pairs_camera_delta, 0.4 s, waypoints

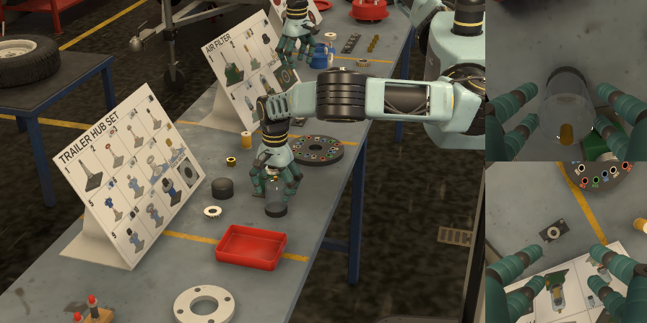R 160 -300 1895, 4 87 50, -78 33 -52, 46, tips 19 -31 131, 19 31 131, -19 31 131, -19 -31 131. L 82 69 1566, 5 87 50, -85 -23 48, 57, tips 19 38 131, 19 -36 131, -19 -36 131, -19 36 131. Base. Camera 904, -4 -87 -50

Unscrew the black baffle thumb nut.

R: position x=+0 y=+0 z=+0 grip=+1 thumb thumb_x=+0 thumb_y=+0 thumb_z=-1 index index_x=+0 index_y=+0 index_z=+0 middle middle_x=+0 middle_y=+0 middle_z=+0 ring ring_x=+0 ring_y=+0 ring_z=+0 | L: position x=+1 y=-12 z=-8 rotation rx=+0.1 ry=+3.0 rz=+1.7 grip=+1 thumb thumb_x=+0 thumb_y=+0 thumb_z=+0 index index_x=+0 index_y=-1 index_z=+0 middle middle_x=+0 middle_y=-1 middle_z=+0 ring ring_x=+0 ring_y=+1 ring_z=+0 | base forward=+0 left=+0 turn_left=+0.0
